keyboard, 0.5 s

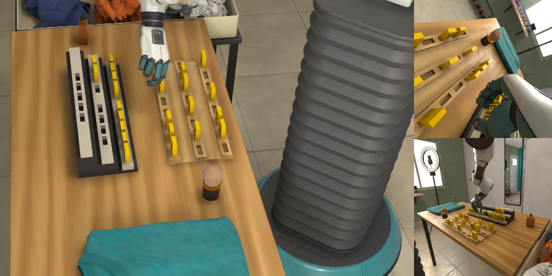R -80 1218 1427, -29 95 -13, 39 -1 -92, 21, tips 15 29 124, 24 65 125, 7 65 125, -10 40 66, -21 40 59. Base. Camera 1322, 4 71 70, 100 -6 0

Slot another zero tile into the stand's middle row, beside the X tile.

> d68 f12 s19 i2 q46 l1 x1
